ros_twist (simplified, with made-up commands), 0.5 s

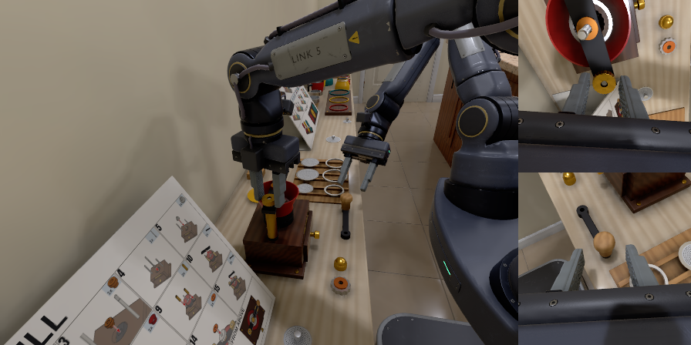R 358 -133 870, 31 70 -64, 91 -40 0, 50. L 516 101 977, 0 0 -100, -93 36 0, 35. Base. Camera 394 531 1285, 26 -83 -50, -96 -25 -9

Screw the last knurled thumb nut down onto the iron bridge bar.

right_twist: {linear: {x: 0.000, y: 0.000, z: 0.000}, angular: {x: 0.00, y: 0.00, z: 0.00}}
right_gripper: {position: 0.050}
left_twist: {linear: {x: 0.001, y: -0.001, z: -0.001}, angular: {x: 0.00, y: 0.00, z: 2.04}}
left_gripper: {position: 0.035}
cmd_vel: {linear: {x: 0.000, y: 0.000}, angular: {z: 0.000}}
